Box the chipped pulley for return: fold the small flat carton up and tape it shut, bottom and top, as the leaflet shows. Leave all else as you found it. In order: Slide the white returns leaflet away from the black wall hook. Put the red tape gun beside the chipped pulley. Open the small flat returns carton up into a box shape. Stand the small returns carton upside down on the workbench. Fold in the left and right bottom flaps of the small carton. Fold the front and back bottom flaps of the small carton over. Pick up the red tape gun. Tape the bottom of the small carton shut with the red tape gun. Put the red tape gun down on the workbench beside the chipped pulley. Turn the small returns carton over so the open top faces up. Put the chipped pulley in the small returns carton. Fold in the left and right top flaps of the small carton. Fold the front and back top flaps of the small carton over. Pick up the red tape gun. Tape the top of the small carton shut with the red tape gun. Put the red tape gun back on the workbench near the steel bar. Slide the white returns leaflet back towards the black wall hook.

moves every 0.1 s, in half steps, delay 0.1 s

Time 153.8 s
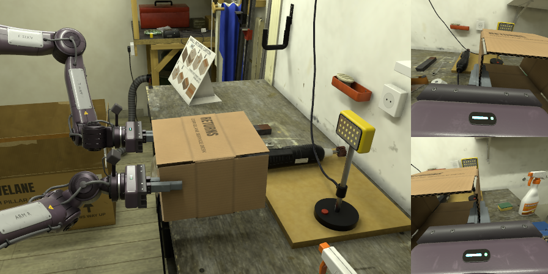C529 R487629423598507518518500402003e403598341 L475629483598507518518500402003e392573528

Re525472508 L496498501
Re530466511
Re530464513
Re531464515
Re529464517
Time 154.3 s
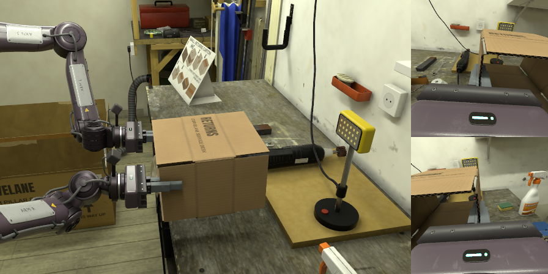C529 R487629423598507518518500402003e408591342 L475629483598507518518500402003e394570526

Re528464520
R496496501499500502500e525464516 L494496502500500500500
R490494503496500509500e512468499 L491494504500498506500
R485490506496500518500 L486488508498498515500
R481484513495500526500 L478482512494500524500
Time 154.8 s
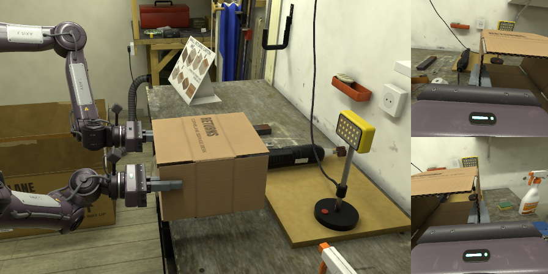C529 R486629423598510518518500402003e414582345 L475629483598510519519500402003e393569528

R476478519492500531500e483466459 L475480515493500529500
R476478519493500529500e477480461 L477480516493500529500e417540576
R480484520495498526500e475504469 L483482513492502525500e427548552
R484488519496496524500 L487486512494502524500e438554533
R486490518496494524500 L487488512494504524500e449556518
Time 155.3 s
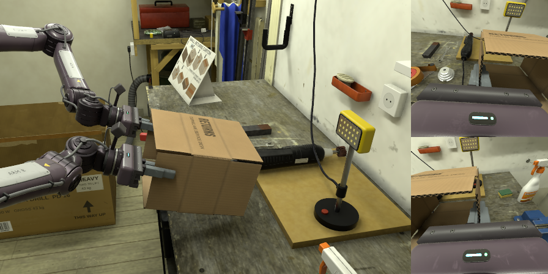C529 R482624427592536516518499402003e409576335 L470624487592535518519500402003e374577548

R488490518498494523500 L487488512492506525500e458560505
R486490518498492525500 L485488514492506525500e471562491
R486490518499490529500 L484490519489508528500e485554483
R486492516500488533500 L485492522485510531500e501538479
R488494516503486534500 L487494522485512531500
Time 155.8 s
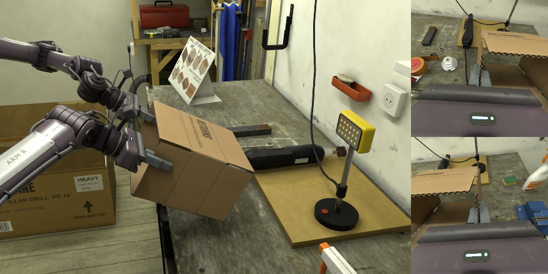C529 R479621431577560521524502403003e408589341 L467621492580559509514496401003e363593549

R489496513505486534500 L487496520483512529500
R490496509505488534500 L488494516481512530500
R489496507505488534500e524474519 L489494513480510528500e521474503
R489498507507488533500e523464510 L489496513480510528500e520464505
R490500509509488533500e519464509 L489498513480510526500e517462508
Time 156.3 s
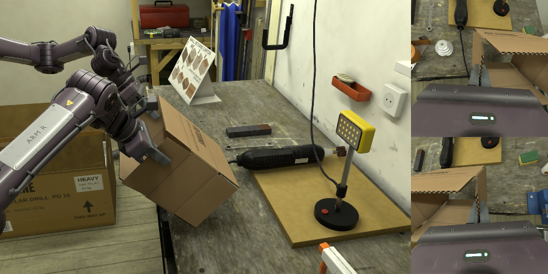C529 R477620434554578531533514407003e413587346 L464621497563577492506484401003e366590549

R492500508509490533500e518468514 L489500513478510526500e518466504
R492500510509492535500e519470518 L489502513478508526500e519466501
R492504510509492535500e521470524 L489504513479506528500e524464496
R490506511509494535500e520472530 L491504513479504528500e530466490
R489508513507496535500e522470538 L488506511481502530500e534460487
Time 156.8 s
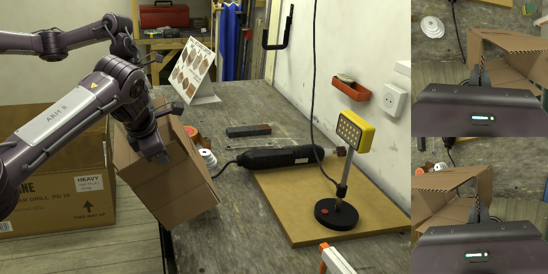C529 R475622436520589541533533411003e419576352 L461622502535589470505466406003e372577550

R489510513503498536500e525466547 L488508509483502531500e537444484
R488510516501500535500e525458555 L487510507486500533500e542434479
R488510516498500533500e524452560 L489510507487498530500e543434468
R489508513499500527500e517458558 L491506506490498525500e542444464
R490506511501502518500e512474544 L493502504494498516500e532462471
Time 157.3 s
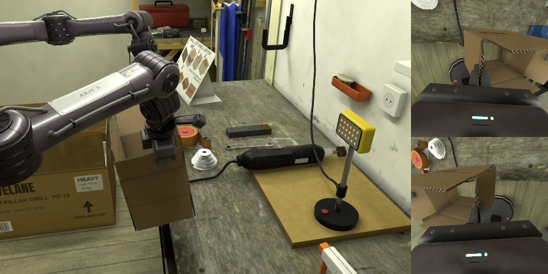C529 R473625439489591539522540411003e425564365 L459625506507591460516459410003e381561544

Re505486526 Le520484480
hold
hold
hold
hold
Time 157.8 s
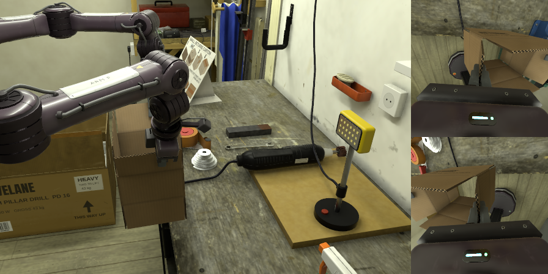C529 R473626440485591538519541411003e426562367 L458625507502591459519459411003e383559543

B504498501
B511495504
B517491506
R504502501502500501500 B523488508
B529486509
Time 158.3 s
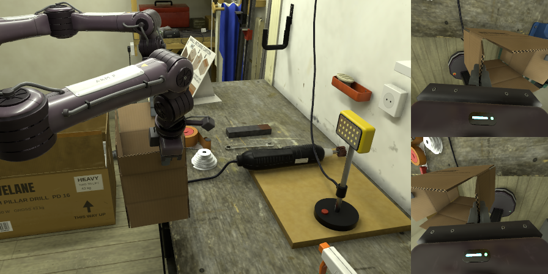C529 R476625441485591538521541411003e431562367 L461625508503591459519459411003e386559542

B533484510
B536482512
B539480513
B541480514
R494500500 B541480514
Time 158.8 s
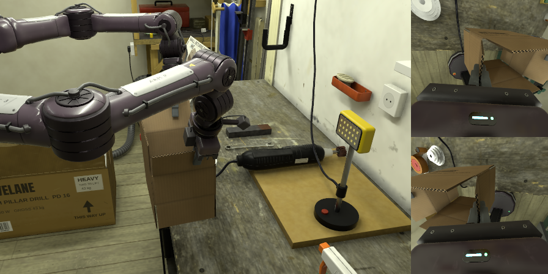C529 R497626442482591537524540412003e454562368 L479626508504591459523459412003e401559540

B541480514
B540480513
B537481512
L497500495 B533483511
B529486510
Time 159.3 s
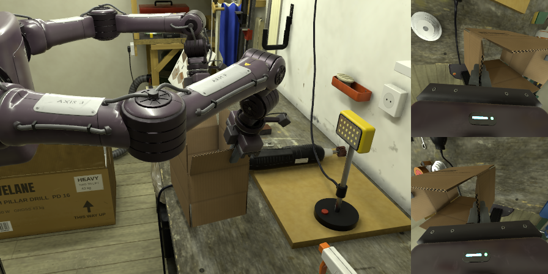C529 R523626446480591536529540413003e485562368 L501626510506591460528459413003e422559538

B524488508
B519491506
B512494504
B506497502
hold
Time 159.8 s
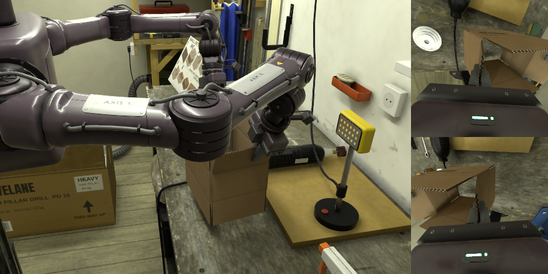C529 R534626448479591535531540414003e496562369 L510626512507591460531459414003e430559538

hold
hold
hold
hold
hold
